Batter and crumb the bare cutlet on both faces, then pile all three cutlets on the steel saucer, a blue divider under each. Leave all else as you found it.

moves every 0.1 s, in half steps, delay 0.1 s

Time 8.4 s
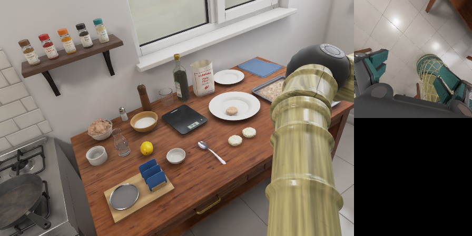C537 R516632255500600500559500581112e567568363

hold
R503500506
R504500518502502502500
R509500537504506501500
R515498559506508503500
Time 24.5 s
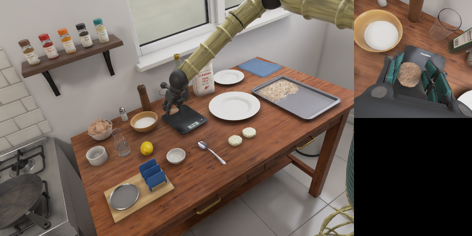C537 R467669498470586541581499559055e583554493

R388498490496496499500
R398498491498496498500
R414498493498496500500
R441498495498496500500
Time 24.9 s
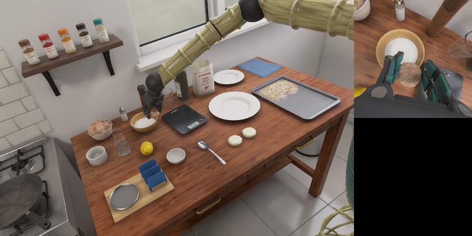C537 R442669495471588538579499561055e563560482

R466498498
R486498502
hold
hold
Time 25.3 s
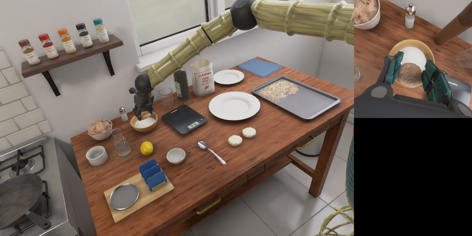C537 R433669495471589536578500563055e557563477

R500498500
R498500502502500502500
R491510511511500507500
R485520522520500516500
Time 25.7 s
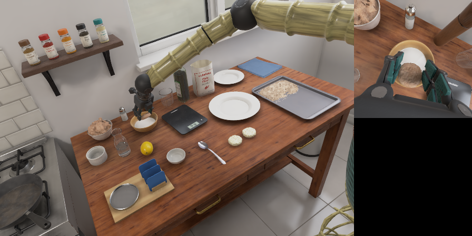C537 R433669495470588537578500563055e557563477

R479532525529500525500
R481542525536500530500e473512475
R489546511532500526500
R494542503523498519500
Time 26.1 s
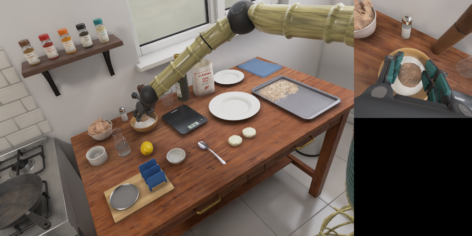C537 R429676501458573553578500563055e553566473

R500538498513498510500
R502526500505502505500
R500504502495508509500
R500486500486518516500
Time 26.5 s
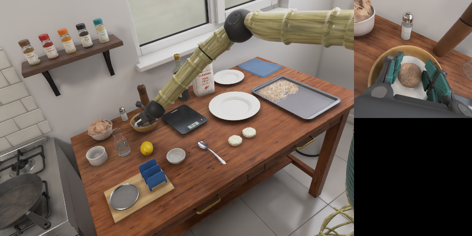C537 R428684501451563561578500563055e550572471

R502474500476532531500
R502474498465546545500
R500482500458552550500
R498488500456554552500
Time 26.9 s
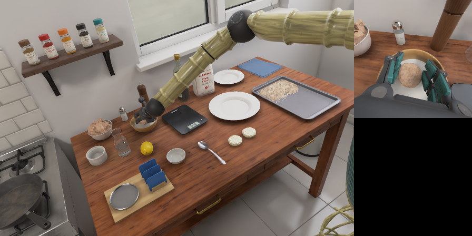C537 R428680501451563561587528541055e554574474

R500494500456556554500
R500496500456558554500e530548516
R500500500456556554500
R500502500457556556500
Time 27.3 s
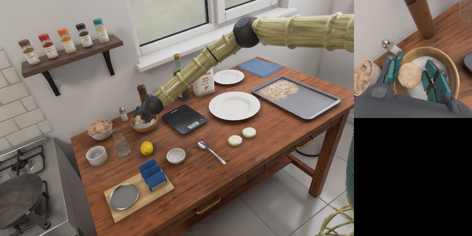C537 R428678501452564560574567489055e560583478

R500500500456556554500
R500500500456558554500
R500500500456558554500e520554501
R500504498456556554500
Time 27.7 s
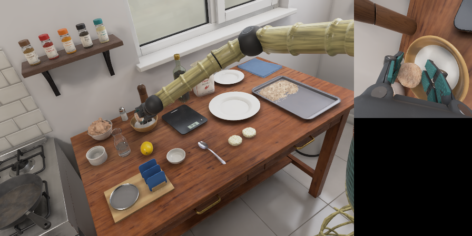C537 R428678501452564560527576441055e565593480

R500504500456556554500
R500504498457558556500
R500510498456558554500
R500514500458556552500e517556488
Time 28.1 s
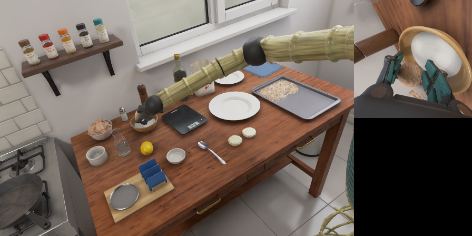C537 R428679501452564559467550420055e569604479

R500518500462552549500e512556484
R500522500469544542500e510548485
R500518498479528527500e504534487
R500514498490514513518
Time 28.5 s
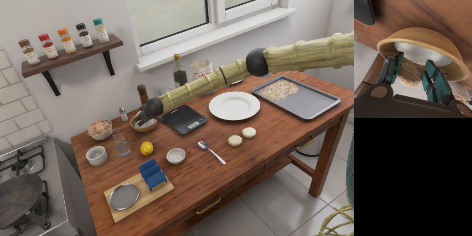C537 R428683502452564560427508432055e571615476

R500506498
R500500498500502502500
hold
hold
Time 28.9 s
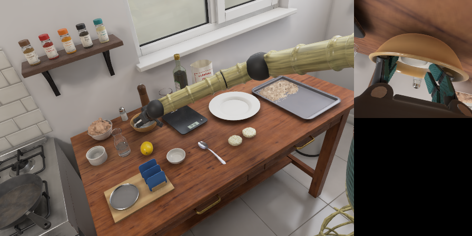C537 R428685501452564560422500437073e572618475

hold
R500504502
R501506506500500500481
R501506504
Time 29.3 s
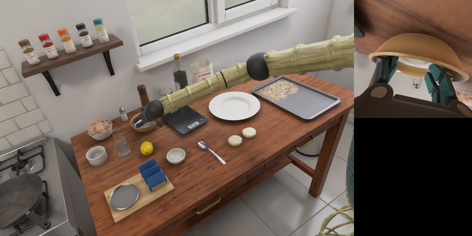C537 R428685502452564560422500437073e572618475

hold
hold
R500498502
R500488500
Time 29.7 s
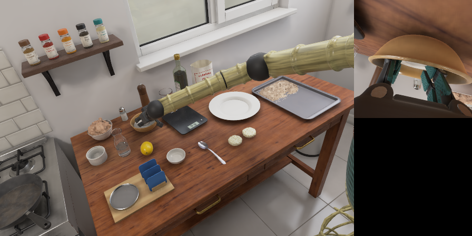C537 R428686502452564560422500437054e572618475

R498472500
R498450500
R500438498
R502446498
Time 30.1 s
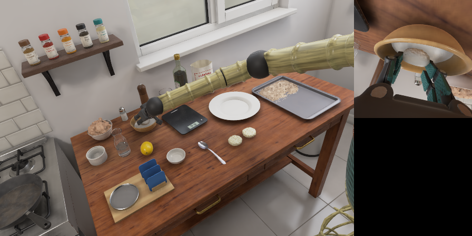C537 R428680502452564560422500437054e572615477

R500462500
R500480500
hold
R500500498
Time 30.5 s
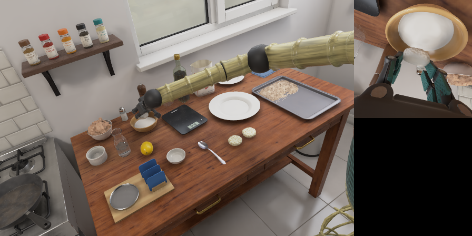C537 R428671502452564560422500437054e573611479

hold
hold
hold
R512498502
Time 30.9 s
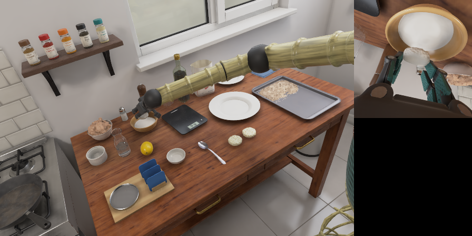C537 R428671502452564560422500437054e573611479

R531498506500502500500
R558498513500506500500
R581498518500510500500e565508534
R601498521500512500500
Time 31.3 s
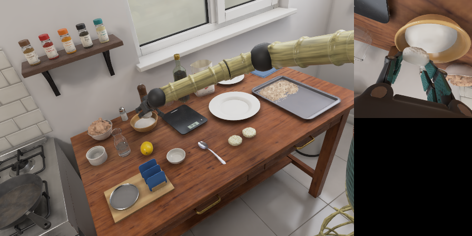C537 R435671504453564561421500439054e579611483

R614498526500514500500
R618496527500514500500
R618498525500514498500
R620498527500516498500e593494533
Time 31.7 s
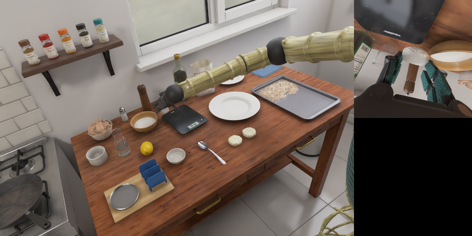C537 R458671508459564565416500446054e598611492

R620498527500516498500e594498526
R620498527500516500500e594490524
R620498527500516500500e594482522
R620500525500514498500e593480518
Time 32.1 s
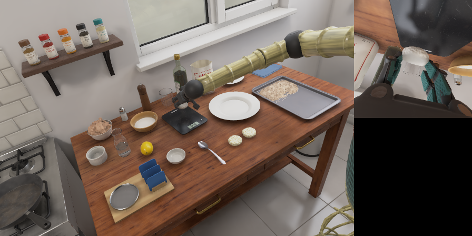C537 R485670514466564569410500456054e619609498

R620500525500514498500e593480515
R620500527500516500500
R620498527500516500500
R620500527500516498500
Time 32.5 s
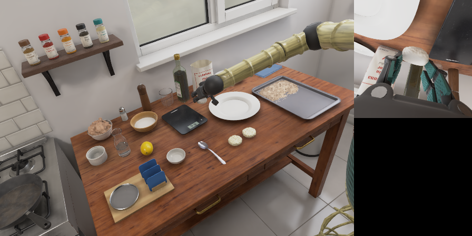C537 R511670520473564572406500466054e640604502

R620500527500516498500
R620498525500514500500
R620498525500514500500e592464494
R620498525500516498500e588464491
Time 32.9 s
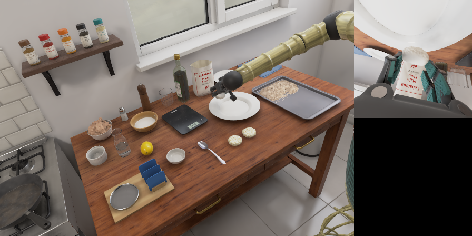C537 R537671525481564575403500476054e660596503

R620500525500516498500
R618500525500514500500
R618502525500514500500
R620502525500516498500
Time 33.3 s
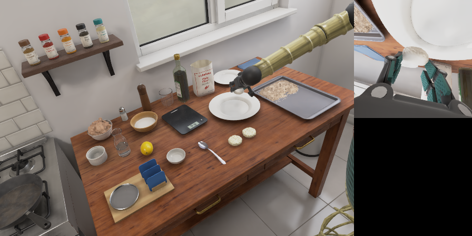C537 R564671531489564576401500487054e679587500

R620506523500516498500
R618506525500514500500
R616504524500514500500
R605504521500514500500
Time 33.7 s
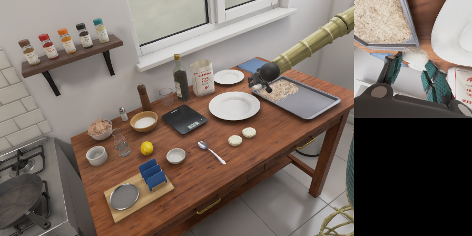C537 R590672536498564577400500498054e695575495

R591504517500512498500
R564502512500508498500
R539500507
R517498504500502500500
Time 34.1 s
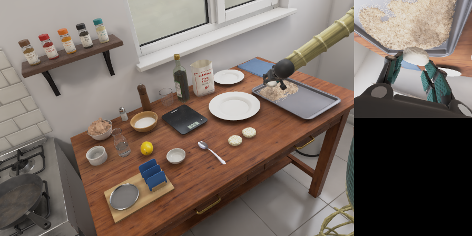C537 R610673540504564577400500506054e705567491

R504498499
hold
hold
R500510498
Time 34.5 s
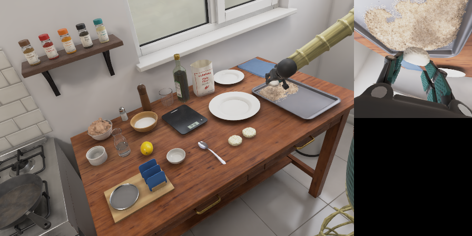C537 R612673541505564577400500507054e706566490

R500524498
R498540498
R498548498
R500544500
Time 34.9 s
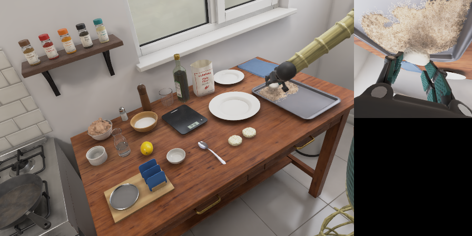C537 R612678541505564577400500507054e704568491

R500536498
R499522496
R500508498500500498500
R502492498499494492500
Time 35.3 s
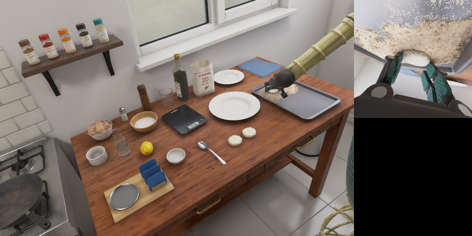C537 R612686541505564577400500507054e701572493

R504478499500484482500
R508470503499470462500
R513468506499456446500
R515474508500446436500
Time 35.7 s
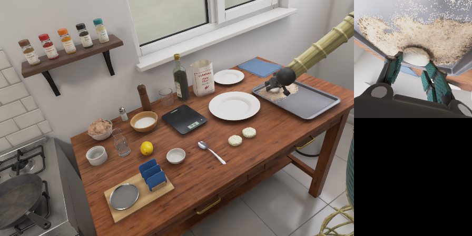C537 R613683541506564577401516494054e702570492

R517482508499444430500
R517490508499444428500
R517494508499444428500
R517496508499444428500
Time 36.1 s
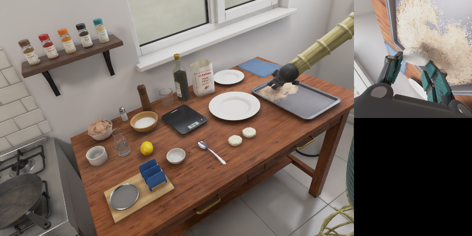C537 R617679543506562579432560458054e706567490

R517498508499444428500
R517498506499444426500
R517498506498444424500
R515500508499446426500
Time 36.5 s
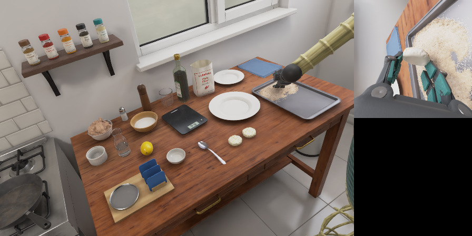C537 R621679545506559580496580441054e707566489

R517500508499448426500
R517500506498448424500
R517504506498446424500
R517510508498448424500
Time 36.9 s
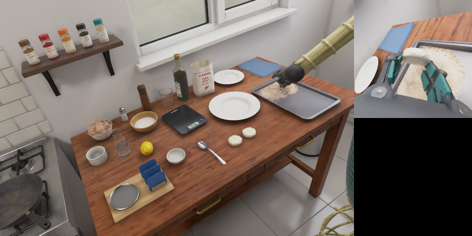C537 R624679548506557582562562452054e708565489

R515516508499450426500
R513520504498456436500
R510522503499464446500
R506520501500478466500
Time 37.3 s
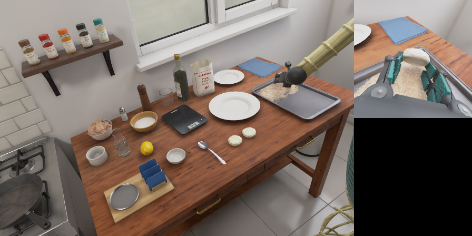C537 R628683550506555583597517482054e708565489

R502514500500490484529
R500506498
R499500496
R499496496500500500500
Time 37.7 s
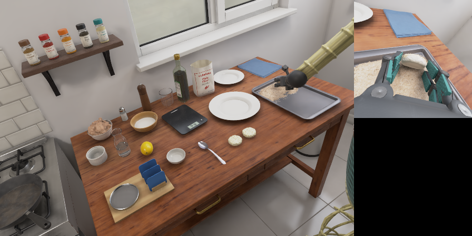C537 R629687550506554584600500493070e706567490

R498496496
hold
hold
hold
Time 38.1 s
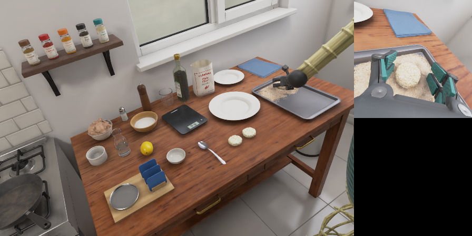C537 R629686550506555584600500493083e707567490

hold
hold
hold
hold
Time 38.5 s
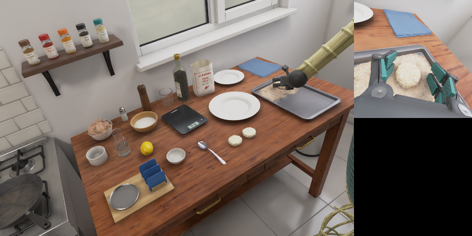C537 R629686550506555584600500493083e707567490

hold
hold
hold
hold
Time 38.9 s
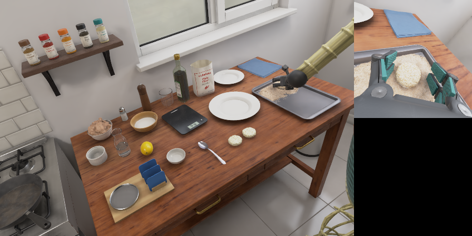C537 R629686550506554584600500493083e707567490

R499490496
R497476490
R485462478500498500500
R469454464500496500500
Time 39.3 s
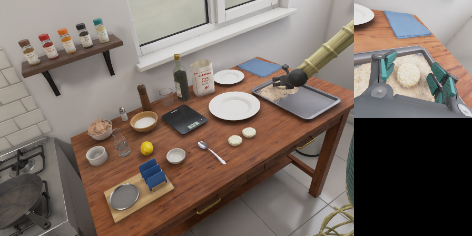C537 R629684549506554584600500493083e708566489

R445458446498494498500
R425466431496494499500
R414472422496492499500
R409474421498492500500
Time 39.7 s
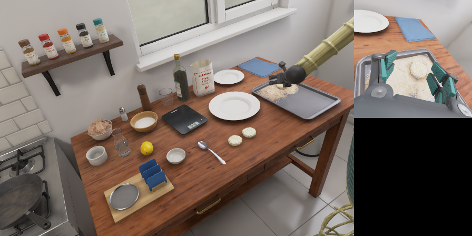C537 R618675538503556583600499497083e708565489

R409474421498492500500
R410474423496492499500
R410474423496490499500
R410476425496492499500
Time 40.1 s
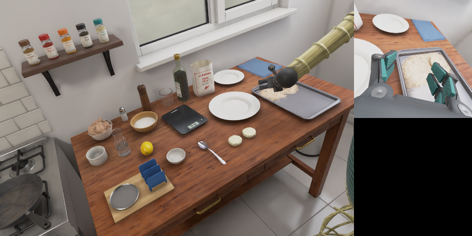C537 R598669521498558581600499503083e699572494

R412478426496492501500e438548522
R412480424496492501500
R411486420498492498500
R407490417498490498500
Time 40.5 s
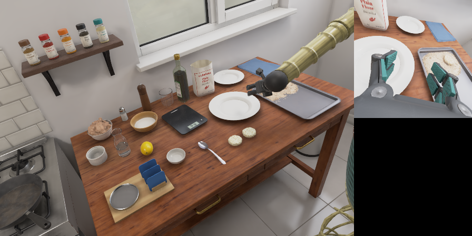C537 R579664504493561579600499510083e685582499

R409498415496490499500e403560514
R409498415496492501500e398562509
R411500417496492501500e394558505
R409500419496490499500e387556498
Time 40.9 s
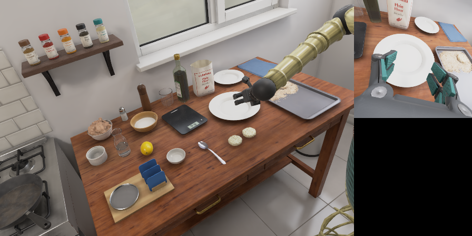C537 R559663486489563577599498516083e664595502

R409500417498490498500e386554494
R409500417498492498500e384550489
R409500417496492501500e385546482
R409498417496490501500e388544476
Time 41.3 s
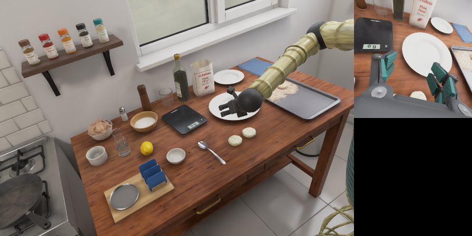C537 R539663468484565574597497523083e639607501

R411498417496490499500e387540470
R411500417496492499500e389536466
R411500417496492501500e392530461
R411500417496490501500e396526459
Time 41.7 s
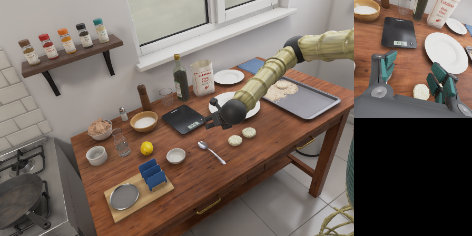C537 R519663450480568571596498529083e614616495

R411500417496490501500e397524453
R411500419496490499503e401520450
R411498417496490499500e394486455
R411498415496490501504e378438463
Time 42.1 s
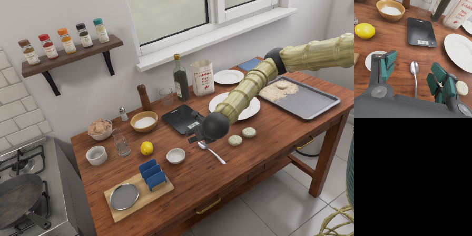C537 R499663432476570568593498536083e591621484

R409496417494490501500e370404462
R411496417494490499500e373390456
R411494417494492499500e376384441
R413494418494492499504e393406433
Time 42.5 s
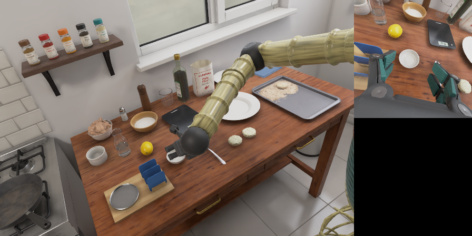C537 R479663414472571564591498542087e562603475

R415496420494490499500e419450434
R422496427494490499500e439492435
R441498445
R463498464496496501500
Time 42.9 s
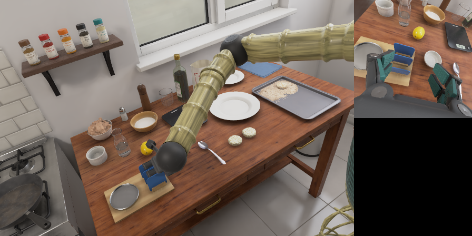C537 R460662397469573560588499547091e543591459

R484500482
hold
R500500500
hold
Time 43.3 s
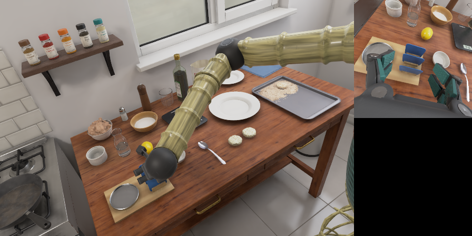C537 R455662392468574559587499549091e539591455

hold
R504508498504500503500
R505518493509500505500
R508536487515500508500
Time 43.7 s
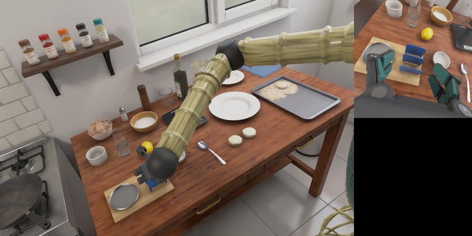C537 R455662392467573559587500549091e539592455

R512550482524500513500
R514558480528500515500e478536452
R514554480526500515500
R510540485520500512500
